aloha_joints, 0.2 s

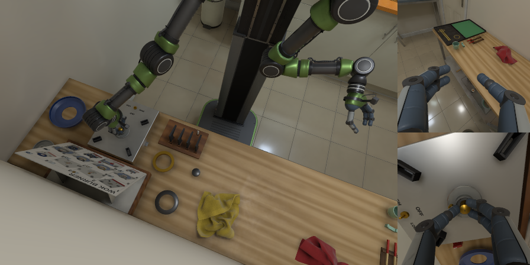R joints 30 38 37 -14 -113 -22, 516 -505 90, 0 0 -100, 99 -17 0, 11, tips 0 -15 145, 12 13 147, -12 14 146. L joints 94 -26 137 65 -99 43, 240 517 310, 53 63 -57, 76 -65 0, 50, tips 0 34 145, 12 -33 147, -12 -33 147. Torso joints 814. Base. Camera 864 -29 1190, -38 -9 -92, -32 95 4
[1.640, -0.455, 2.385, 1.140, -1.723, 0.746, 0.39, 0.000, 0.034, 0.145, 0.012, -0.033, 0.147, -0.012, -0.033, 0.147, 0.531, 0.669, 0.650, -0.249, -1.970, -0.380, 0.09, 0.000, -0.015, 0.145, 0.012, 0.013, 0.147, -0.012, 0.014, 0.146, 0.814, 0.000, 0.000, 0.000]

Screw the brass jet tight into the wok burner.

[1.640, -0.456, 2.386, 1.140, -1.723, 0.746, 0.39, 0.000, 0.034, 0.145, 0.012, -0.033, 0.146, -0.012, -0.033, 0.146, 0.485, 0.572, 0.823, -0.510, -1.863, -0.853, 0.12, 0.000, -0.018, 0.145, 0.012, 0.016, 0.146, -0.012, 0.018, 0.146, 0.814, 0.000, 0.000, 0.000]
